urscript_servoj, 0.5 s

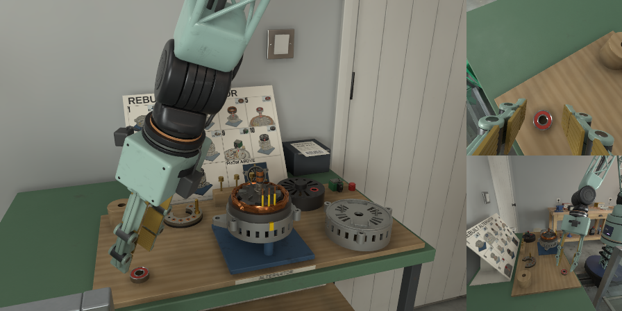R joints -30 49 96 33 14 -50, 842 520 79, 28 31 -91, 76 -65 1, 57. Torso joints 147. Camera 245 492 470, 90 -23 -36, -26 -97 -2
servoj([-0.5242, 0.8604, 1.6672, 0.5765, 0.2408, -0.8796])
rq_move(172)
set_torso([0.147])

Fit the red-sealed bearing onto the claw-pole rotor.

servoj([-0.5175, 0.8626, 1.6645, 0.5946, 0.2619, -0.9095])
